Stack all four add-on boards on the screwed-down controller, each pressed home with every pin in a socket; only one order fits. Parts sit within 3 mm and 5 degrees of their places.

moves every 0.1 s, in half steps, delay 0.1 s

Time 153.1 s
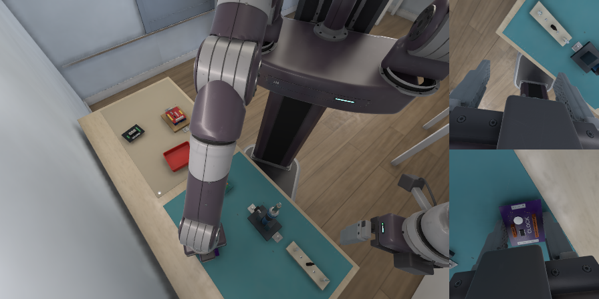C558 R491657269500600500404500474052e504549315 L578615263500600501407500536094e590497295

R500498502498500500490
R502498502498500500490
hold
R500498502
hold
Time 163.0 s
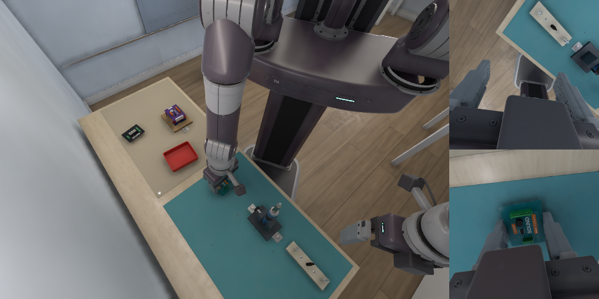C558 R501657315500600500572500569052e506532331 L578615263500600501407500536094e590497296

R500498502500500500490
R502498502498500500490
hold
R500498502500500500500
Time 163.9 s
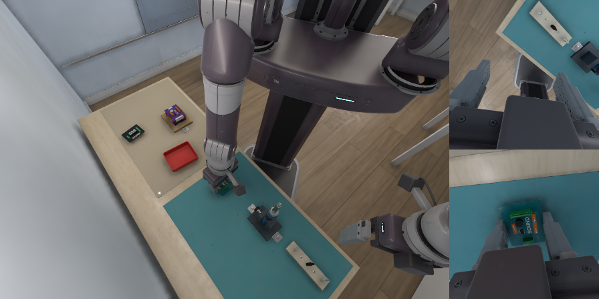C558 R501657315500600500572500570052e506532331 L578615263500600501407500536094e590497296

R482452518
R467444531
R447448545500502500500
R432458557502504502500
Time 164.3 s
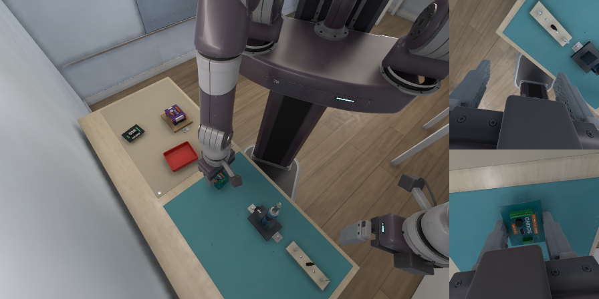C558 R497648318501600500572500570052e504523336 L578615263500600501407500536094e590497295

R425472567
R424482571502502500500
R426486575502502500500
R433490582502504502500
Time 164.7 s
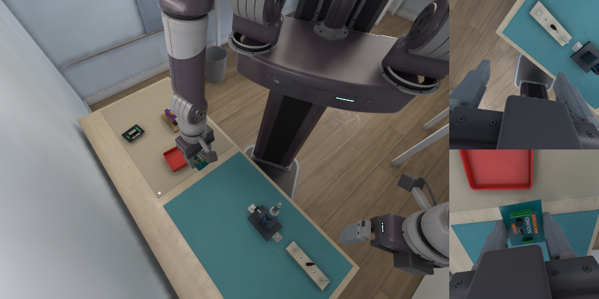C558 R482641331501600499573500568052e493516346 L578615263500600501407500536094e590498295

R441490586e464492559
R450490593502502502500e470494561
R456488596502502502500e473492566
R462490599502504500500e477492564
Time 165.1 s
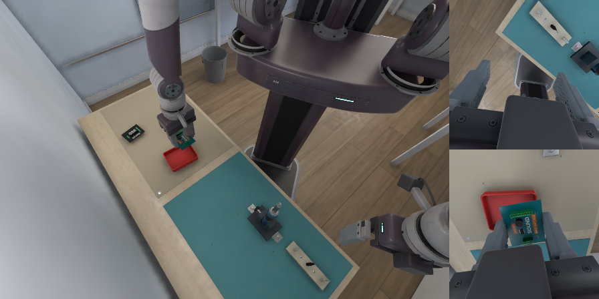C558 R469639349501600499575500567052e485514359 L578615263500600501407500536094e590498296

R467492601504504500500
R472492600
R476498592502502500500
R480506580502504500500
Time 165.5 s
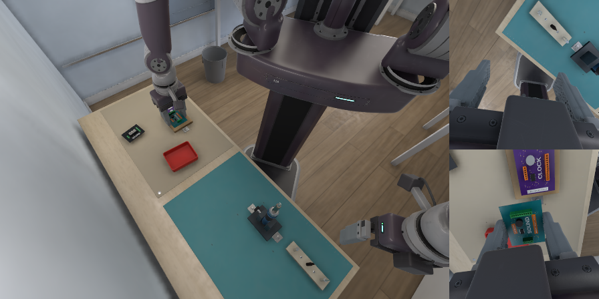C558 R462637367500600499576500565052e480513374 L578615263500600501407500536094e590498295

R486516561
R492524539
R496524520
R501516508
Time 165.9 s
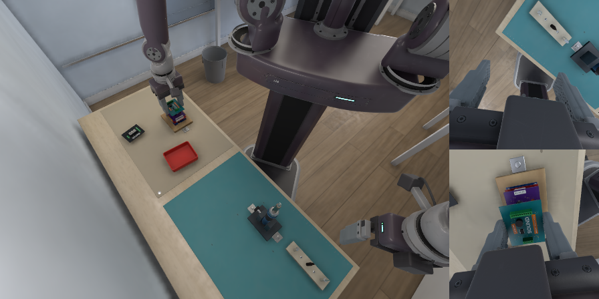C558 R458640382501600499577500564052e476516382 L578615263500600501407500536094e590498295

R502506504
R502500502
hold
hold
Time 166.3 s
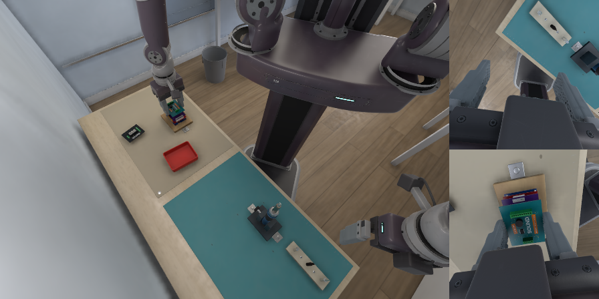C558 R458643383500600500577500564052e475518383 L578615263501600501407500536094e590498295

R500500500500502500500
R500502500
R500504500
R502506500
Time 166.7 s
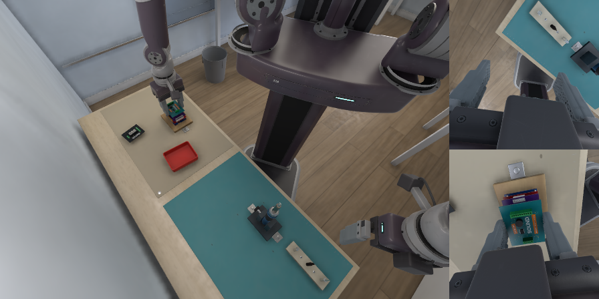C558 R458643383500600500578500563052e475518383 L578615263501600501407500536094e590498295

R502508500
R502510502
R502514502
R502518500
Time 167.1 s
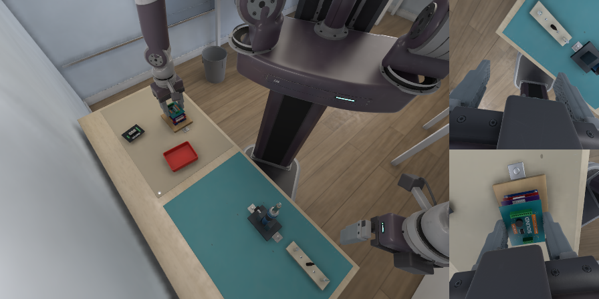C558 R458645383500600500578500563052e474519383 L578615263500600501407500536094e590498295

R502522500
R502526500
R502524500
R502522502
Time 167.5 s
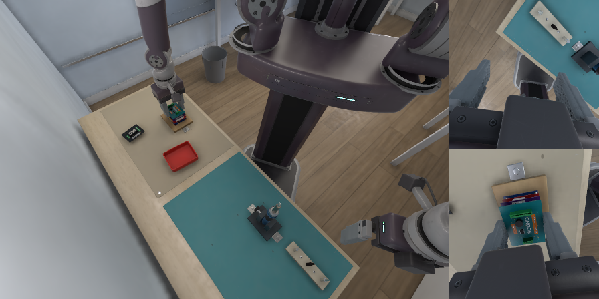C558 R458646383500600500578500563052e473521383 L579615263500600501407500536094e590498295

R502514502
R502506500
R502500500
R502496500
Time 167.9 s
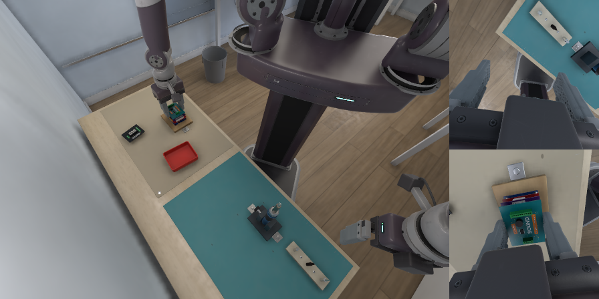C558 R458646383500600500578500563052e474521383 L578615263501600501407500536094e590498295

R502494500
hold
hold
R502494500500500500514
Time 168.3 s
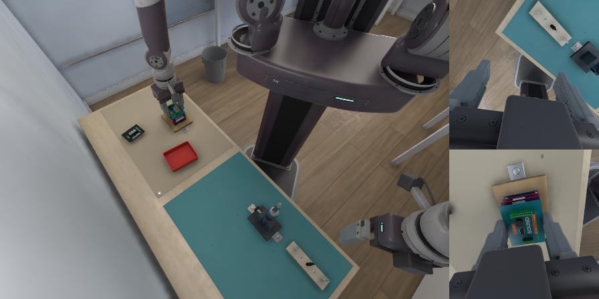C558 R458646383500600500578500563052e474520383 L578615263501600501407500536094e590498295

hold
hold
hold
R502500502
hold
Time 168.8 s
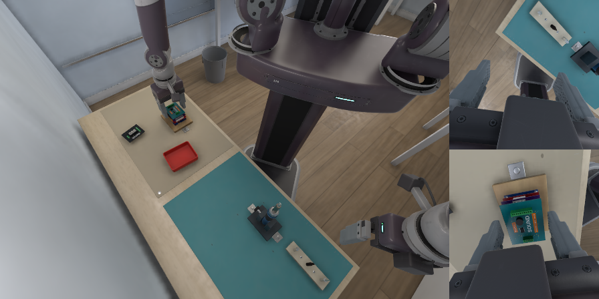C558 R458645383500600500578500563066e474520382 L578615263501600501407500536094e590498295

hold
hold
R502482502500500502528
R497466508
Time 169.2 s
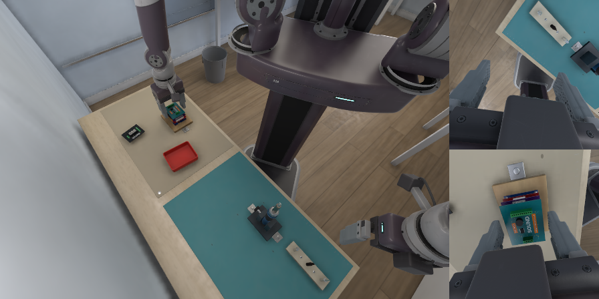C558 R458645383500600500578500563066e474520383 L578615263501600501407500536094e590498295

R488450521500498500500
R476442536
R458448554500496500500
R445462569500494500500
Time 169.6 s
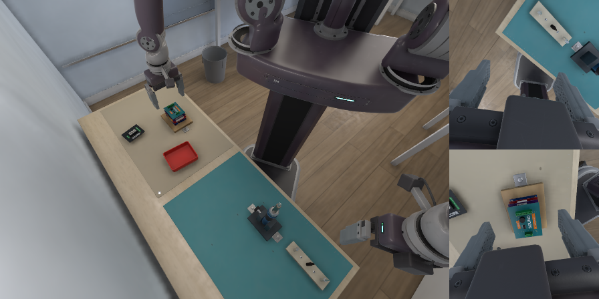C558 R453634388500600500577500564094e477512385 L578615263501600501407500536094e590498295

R438476578500494498500
R436488578502496498500
R427496563502496500500
R422498538502494502500
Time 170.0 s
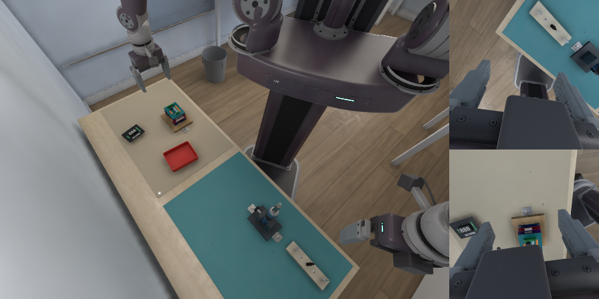C558 R440630404501600500574500567094e474512394 L578615263500600501407500536094e590498295

R433498485502494502500
R450500435500494500500
R466500406500494500500
R474504399500494502500e490514443 Le500498500
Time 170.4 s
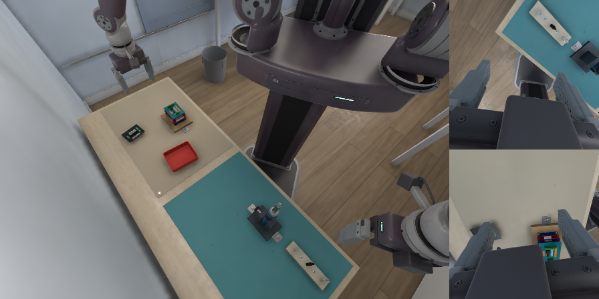C558 R426630397501600500571499570094e467516392 L578615263501600501407500536094e590498295

R478512399500494502500
R482522402498494502500
R483538410498496502500
R484552420498496500500
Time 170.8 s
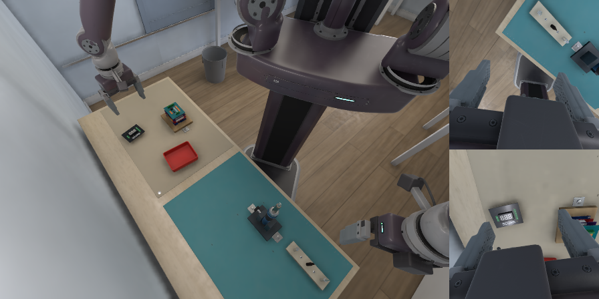C558 R421634376500600501568499573094e464520380 L578615263501600501407500536094e590498295

R490562441498494500500
R496564463498494502500
R498552482
R501536492498498502500
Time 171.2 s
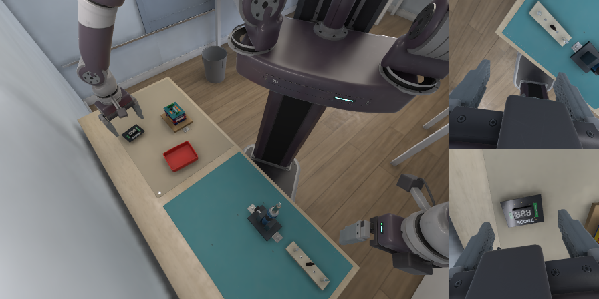C558 R419647365501600501566499576094e459532372 L578615263501600501407500536094e590497295

R502518498
hold
hold
hold
R504506502
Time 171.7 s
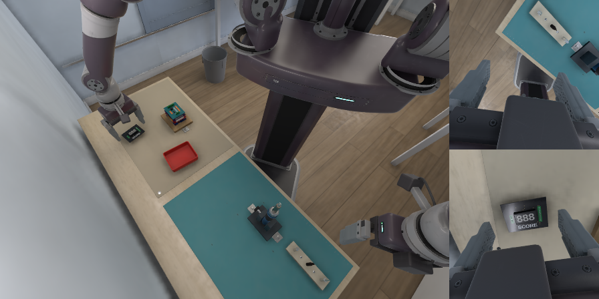C558 R419651365500600500565500576094e458536371 L578615263501600501407500536094e590497295

R504516502500500500489
R504522502
R504522502
R504518502
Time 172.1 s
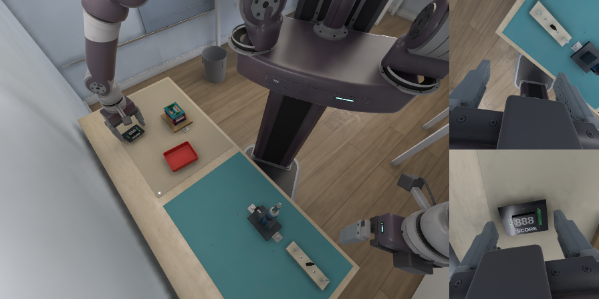C558 R419654365501600500565500576083e457539371 L578615263501600501407500536094e590497295

R502512502
hold
hold
R502498500500500502460
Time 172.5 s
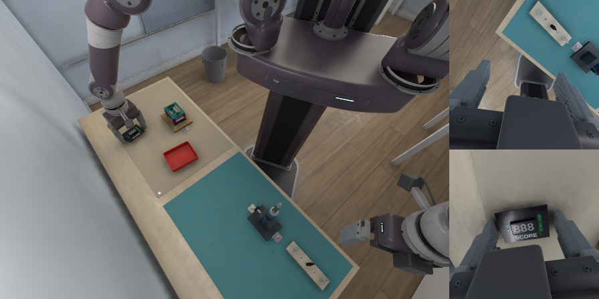C558 R419657365501600500565500576083e457541371 L578615263501600501407500536094e590497295

R502498500500500502460
R502496500500500500460
R502496500500500500490
R502498500500500500490
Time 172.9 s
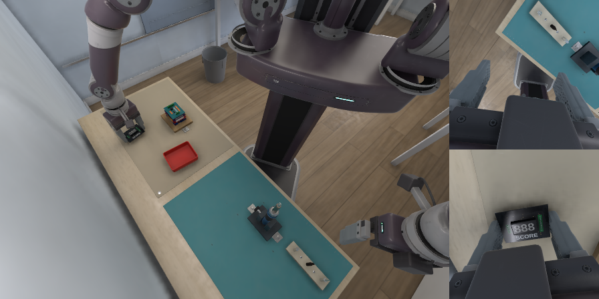C558 R419657365500600500565500576068e457541371 L578615263501600501407500536094e590497295

R502498500500500500490
hold
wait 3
R504482502
R504464502500498500500
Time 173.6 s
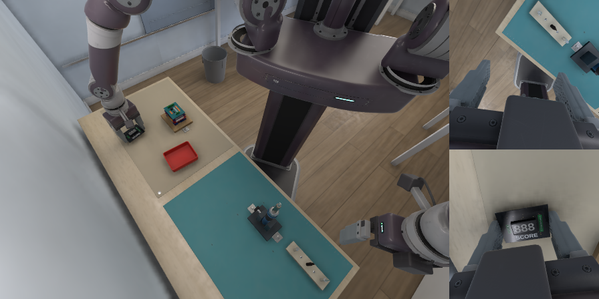C558 R419657365500600500565500576068e457541371 L578615263501600501407500536094e590497295

R510442505500486500500
R519428508500470500500
R537422516500452500500
R558428526502438498500
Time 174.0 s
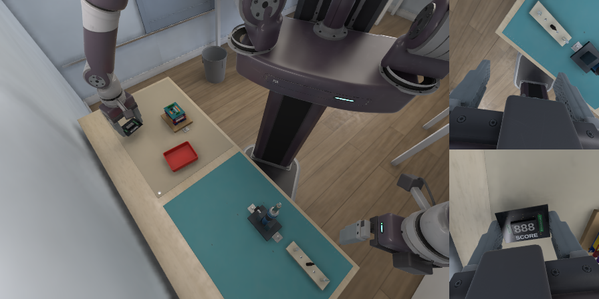C558 R421646366499600500556501583068e460531372 L578615263501600501407500536094e590497295

R575450536502432498500
R588472541502428498500
R594484544502430498500
R594490542502430498500e546470523
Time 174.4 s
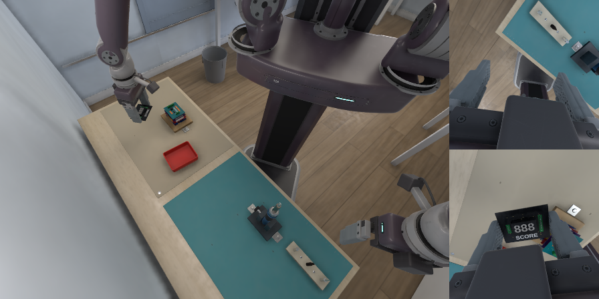C558 R435635373499600500510500600068e469517376 L578615263501600501407500536094e590497295

R586498539502430498500e542480522
R575506534502432498500e532492519
R556516526500442498500e514504516
R534524518500454500500e499514510
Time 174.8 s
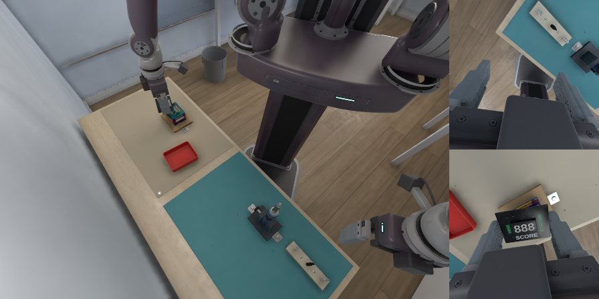C558 R453635380500600500459500591068e478512381 L578615263501600501407500536094e590497295

R517522510502468500500
R508516503502482500500
R504506500500492500500
hold
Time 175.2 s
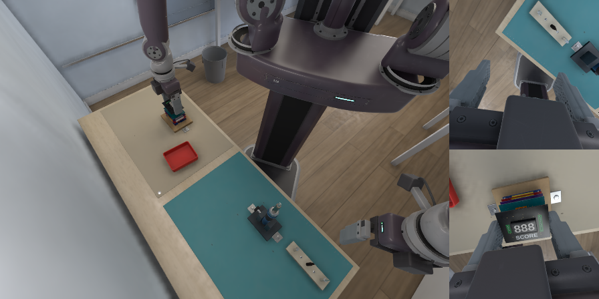C558 R458639383500600501437500578068e477515382 L578615263501600501407500536094e590498295

hold
hold
R500500502
R500502502500502500500
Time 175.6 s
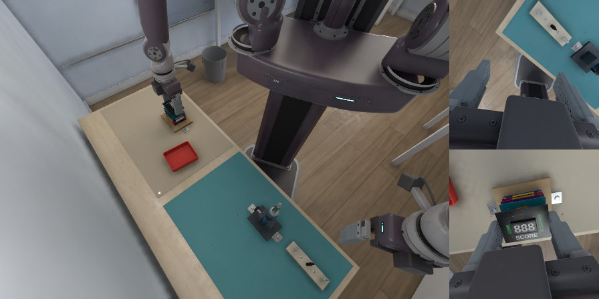C558 R458640383500600500437500577068e477515382 L578615263501600501407500536094e590498295

R500506502
R502508502
R502508502
R502510500
